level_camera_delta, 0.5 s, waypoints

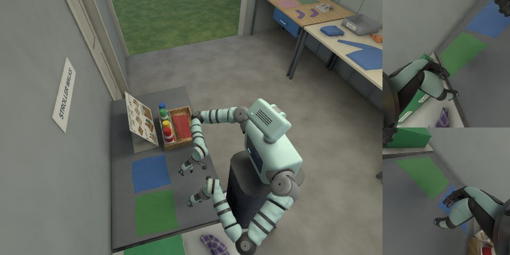R -107 1199 631, 0 100 0, -96 0 -26, 40, tips 13 13 104, 18 65 105, 3 66 105. L -55 1201 445, 0 100 1, 96 -1 27, 39, tips 13 -14 105, 18 -65 106, 4 -66 105. Base. Camera 1356, -5 77 64, 100 7 0

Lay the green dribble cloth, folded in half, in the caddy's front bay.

R500500502500500500499t500500500i500500500m500500500 L500500502500500500501t500500500i500500500m500500500 B504526501
